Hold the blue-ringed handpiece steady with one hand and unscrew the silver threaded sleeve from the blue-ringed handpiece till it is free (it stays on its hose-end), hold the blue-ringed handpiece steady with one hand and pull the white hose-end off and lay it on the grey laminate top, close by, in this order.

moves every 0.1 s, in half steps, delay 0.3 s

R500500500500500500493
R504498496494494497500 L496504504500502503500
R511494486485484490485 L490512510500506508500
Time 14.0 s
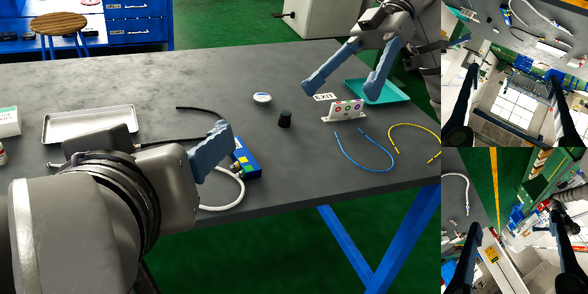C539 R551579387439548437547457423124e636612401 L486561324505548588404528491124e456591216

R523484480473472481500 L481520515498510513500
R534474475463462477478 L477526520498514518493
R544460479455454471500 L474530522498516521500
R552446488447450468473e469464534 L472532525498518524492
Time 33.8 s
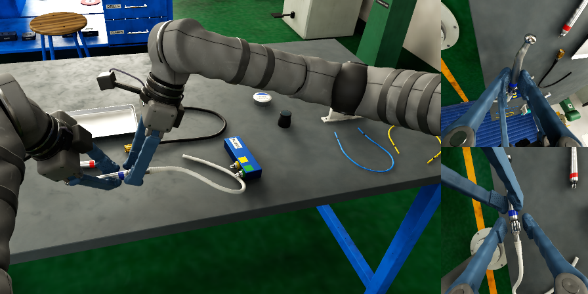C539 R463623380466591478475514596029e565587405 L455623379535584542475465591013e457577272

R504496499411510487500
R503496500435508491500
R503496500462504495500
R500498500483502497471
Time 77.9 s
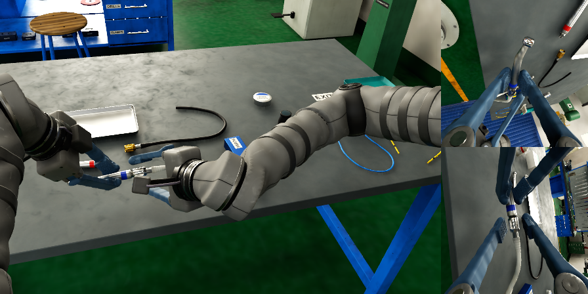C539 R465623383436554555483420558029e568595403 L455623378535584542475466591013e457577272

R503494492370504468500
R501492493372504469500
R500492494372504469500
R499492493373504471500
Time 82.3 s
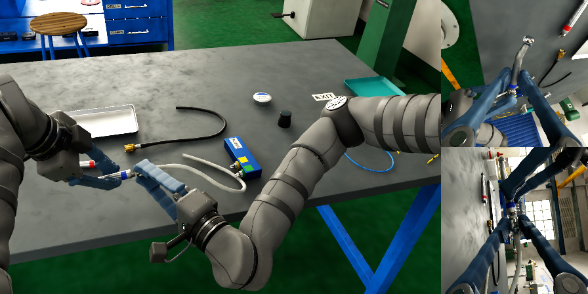C539 R467621383429493571499401489016e564600397 L455623378535584542475466591013e457577272

hold
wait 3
R500500500497500500500
R504502501479500496500
R507504504456502490500
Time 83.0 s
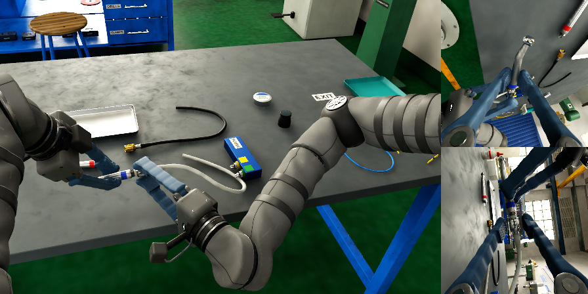C539 R467621383429493571499401489028e564600397 L455623379535584542475466591013e457577272

R511504506429502482500e527486527
R513504504410502477500e532476536
R516504502398502474500e536466543
R518504499394502472500e539458546
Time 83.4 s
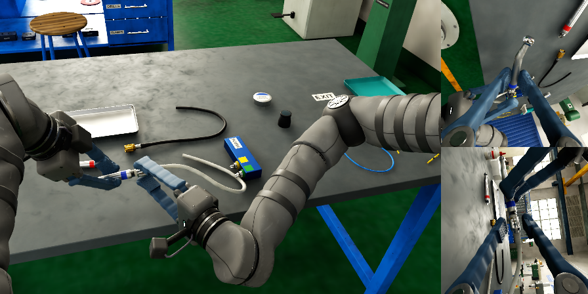C539 R467621383430501571497400499028e566600398 L455623379535584542475466591013e457577272

R520504497391502472500e543452547
R520502497390502471500
R520500497390502471500
R518498496391502472500
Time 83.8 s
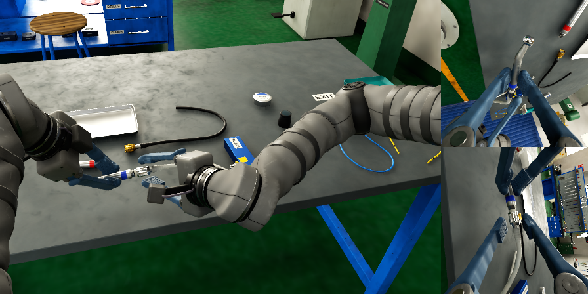C539 R470623384434546559485415550028e571595405 L455623379535584542475466591013e457577272

R516496496403502475500
R511494497418502480500
R507496499445502487500
R503498500470500493472
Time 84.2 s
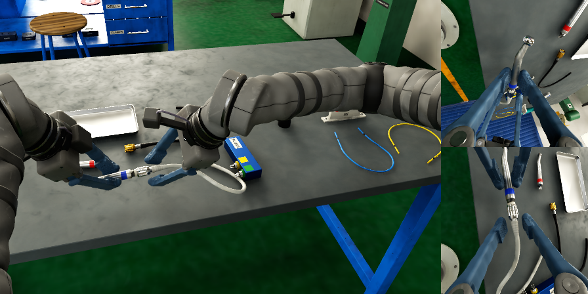C539 R473623384446582520475462589028e579588412 L455623379535584542475466591013e457577272

R501500499
R500500500
hold
hold
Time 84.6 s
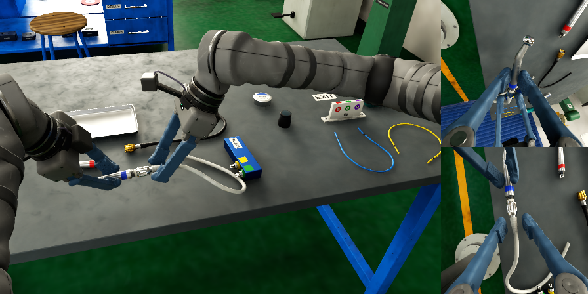C539 R475623383454588489475498597028e582586414 L455623379535584542475466591013e457577272

hold
hold
hold
R504500501
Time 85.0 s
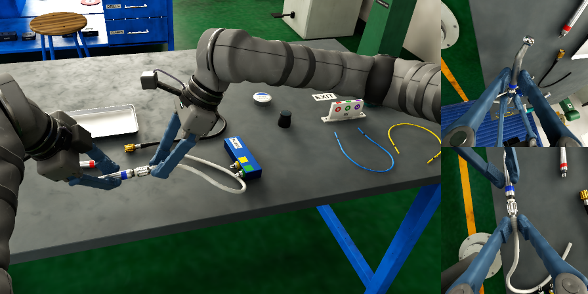C539 R475623383454588488474500597010e582586414 L455623379535584542475466591013e457577273

R511500503
R516500504
R520500506
R527500507500500500500
R532500510
R540500512
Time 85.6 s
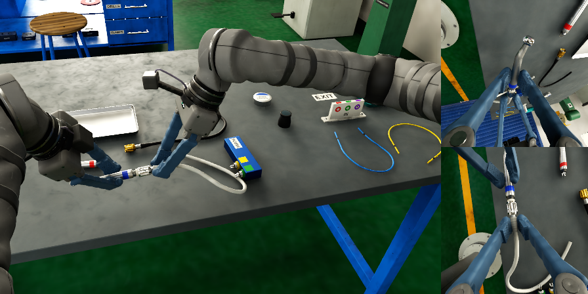C539 R475623383454588488474500597010e583586414 L455623379536584541475466591013e458577273

R535498510
R525500506
hold
hold
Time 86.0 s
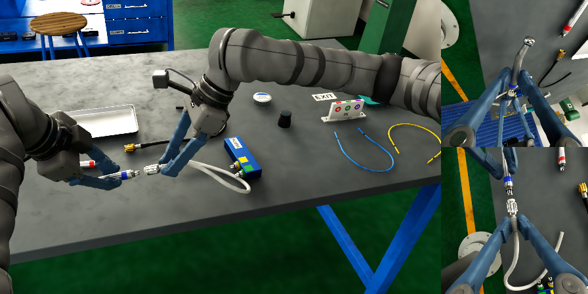C539 R480623385454588488474500597010e588586416 L455623378536584542475466590013e457577272

hold
hold
R490512507500506497500 L497514503493500499500
R480528517501514496500 L494532506486498497500
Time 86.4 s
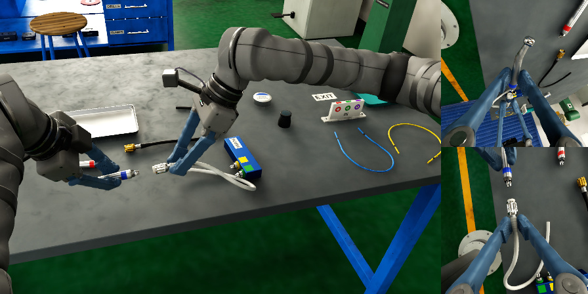C539 R483623385454588488474500597010e591586416 L455623379535584542475466591013e457577272

R470550527501524493500 L491554508477496497500
R464564532500532492500 L490568507472494497500
R467572529501534490500 L491572506470494498500
R472574525503532492500 L493568504473494498500
R480564517503524494500 L494554503
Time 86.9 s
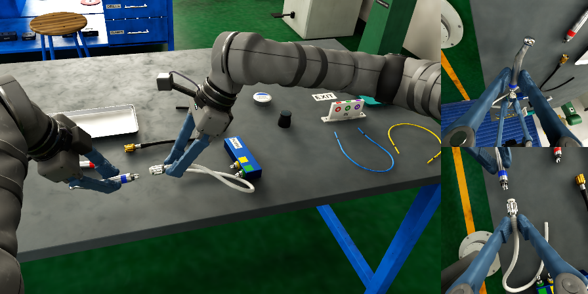C539 R480626388455589491480500598010e588586415 L454627379537586537474472592013e460576277

R489552508 L497542500490498501500
R496538504 L497532500
R499526501 L500524500
R500516500
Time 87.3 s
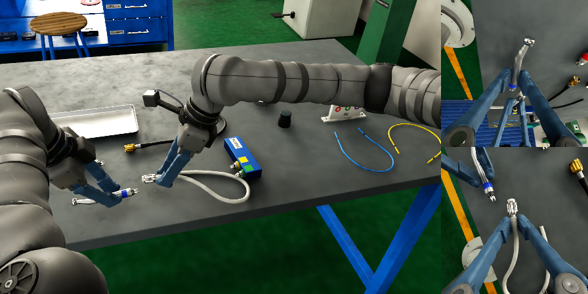C539 R475638392459591499498500600010e582590412 L453638380537589525471486595013e468574290

hold
R500504500
hold
L500500500
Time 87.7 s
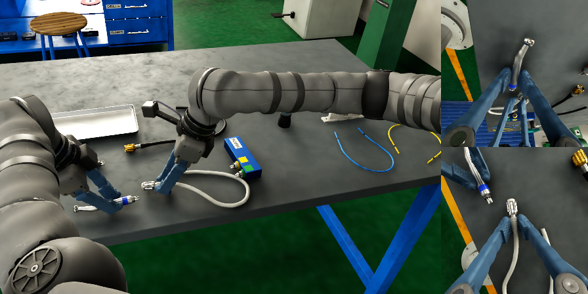C539 R475643393460591500500500600010e582593411 L452643380537590523470488595013e470575293

hold
R500498500500500500511
hold
hold
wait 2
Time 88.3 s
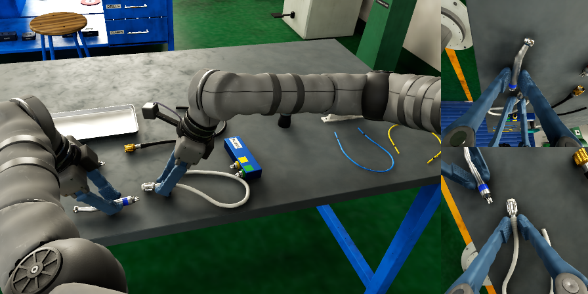C539 R475644393459591500500500600010e582593411 L452643380537590523470488595013e470575293

hold
R501492499 L500500500500500500517
R501474499
R509452497
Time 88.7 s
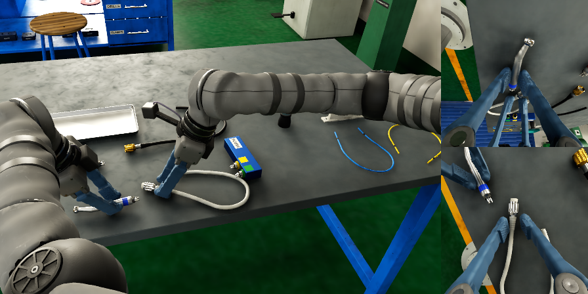C539 R475644392459591500500500600021e582593411 L452643380537590523470488595013e470575293

R517430494
R535418490500500500514
R557412486
R571416484500500500531
